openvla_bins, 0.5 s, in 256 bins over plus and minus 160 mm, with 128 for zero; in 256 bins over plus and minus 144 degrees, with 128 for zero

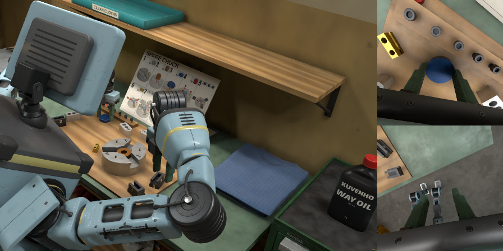R -71 128 1086, -11 86 50, 63 45 -63, 45. L -358 -42 1712, -11 86 50, 93 27 -26, 49. Base. Camera 893, 11 -86 -50

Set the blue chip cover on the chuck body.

128 128 128 128 128 128 104 133 111 110 128 128 128 91 128 128 128
